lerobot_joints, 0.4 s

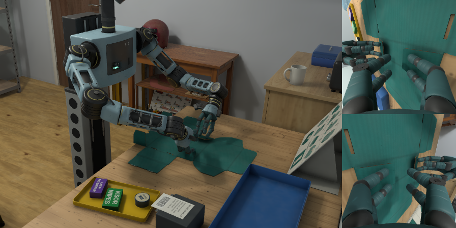R joints 65 37 -82 70 121 -58 -79, 540 -75 50, -3 74 -68, -2 68 74, 34, tips 18 -27 132, 19 23 131, -19 23 131, -19 -23 132. L joints 37 19 -32 73 77 -78 -67, 540 46 50, 2 -74 -68, -2 68 -74, 31, tips 19 24 132, 19 -23 131, -19 -23 131, -19 25 132. Torso joints 639. Base. Camera 1129 -1275 798, -45 79 -42, 86 51 3
{"right_j1.pos": 64.6, "right_j2.pos": 36.6, "right_j3.pos": -82.0, "right_j4.pos": 69.7, "right_j5.pos": 121.4, "right_j6.pos": -57.6, "right_j7.pos": -78.6, "right_grip.pos": 30, "right_thumb_x.pos": 18.2, "right_thumb_y.pos": -26.6, "right_thumb_z.pos": 132.3, "right_index_x.pos": 18.6, "right_index_y.pos": 23.3, "right_index_z.pos": 131.4, "right_middle_x.pos": -18.6, "right_middle_y.pos": 23.3, "right_middle_z.pos": 131.4, "right_ring_x.pos": -18.6, "right_ring_y.pos": -23.4, "right_ring_z.pos": 131.7, "left_j1.pos": 37.1, "left_j2.pos": 19.5, "left_j3.pos": -32.4, "left_j4.pos": 73.3, "left_j5.pos": 76.8, "left_j6.pos": -77.8, "left_j7.pos": -67.5, "left_grip.pos": 28, "left_thumb_x.pos": 18.5, "left_thumb_y.pos": 24.2, "left_thumb_z.pos": 131.6, "left_index_x.pos": 18.6, "left_index_y.pos": -22.8, "left_index_z.pos": 131.3, "left_middle_x.pos": -18.6, "left_middle_y.pos": -22.8, "left_middle_z.pos": 131.3, "left_ring_x.pos": -18.6, "left_ring_y.pos": 25.1, "left_ring_z.pos": 132.0, "t1.pos": 638.9, "forward.pos": 0.0, "left.pos": 0.0, "turn_left.pos": 0.0}

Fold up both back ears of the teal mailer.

{"right_j1.pos": 64.2, "right_j2.pos": 34.9, "right_j3.pos": -82.7, "right_j4.pos": 68.6, "right_j5.pos": 119.5, "right_j6.pos": -56.4, "right_j7.pos": -77.8, "right_grip.pos": 30, "right_thumb_x.pos": 18.4, "right_thumb_y.pos": -25.9, "right_thumb_z.pos": 131.3, "right_index_x.pos": 18.6, "right_index_y.pos": 23.2, "right_index_z.pos": 131.5, "right_middle_x.pos": -18.6, "right_middle_y.pos": 23.2, "right_middle_z.pos": 131.5, "right_ring_x.pos": -18.6, "right_ring_y.pos": -23.4, "right_ring_z.pos": 131.5, "left_j1.pos": 37.4, "left_j2.pos": 18.2, "left_j3.pos": -33.8, "left_j4.pos": 71.6, "left_j5.pos": 75.1, "left_j6.pos": -76.8, "left_j7.pos": -67.5, "left_grip.pos": 27, "left_thumb_x.pos": 18.5, "left_thumb_y.pos": 23.1, "left_thumb_z.pos": 131.0, "left_index_x.pos": 18.6, "left_index_y.pos": -23.1, "left_index_z.pos": 131.3, "left_middle_x.pos": -18.6, "left_middle_y.pos": -23.1, "left_middle_z.pos": 131.3, "left_ring_x.pos": -18.6, "left_ring_y.pos": 24.8, "left_ring_z.pos": 131.7, "t1.pos": 638.9, "forward.pos": 0.0, "left.pos": -0.2, "turn_left.pos": 0.0}
